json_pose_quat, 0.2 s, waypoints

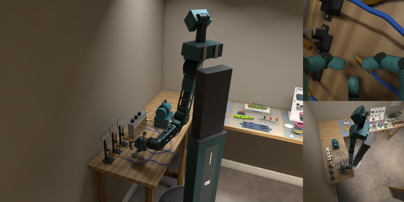R 148 409 878, 54 27 -80, -72 -34 -60, 30, tips 0 -23 137, 20 12 136, -20 12 136. Base. Camera -1116 1014 1930, 78 -46 -43, -50 -86 1
{"arm": {"position": [0.148, 0.409, 0.878], "rotation": [0.270, -0.801, 0.507, -0.165], "gripper": 0.030, "thumb": [0.000, -0.023, 0.137], "index": [0.020, 0.012, 0.136], "middle": [-0.020, 0.012, 0.136]}, "base": [0.000, 0.000, 0.000]}

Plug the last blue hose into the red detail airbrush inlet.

{"arm": {"position": [0.149, 0.408, 0.876], "rotation": [0.267, -0.792, 0.521, -0.170], "index": [0.020, 0.012, 0.137]}}
